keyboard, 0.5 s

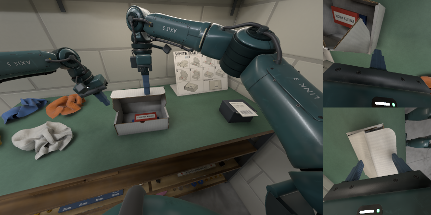R -62 197 397, 2 100 -8, 18 -9 -98, 82. L -254 284 411, 28 95 16, -94 31 -16, 0. Base. Camera 1246, 0 61 80, 100 0 0

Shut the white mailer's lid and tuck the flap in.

L> d17 f11 w23 k5 e2 l6
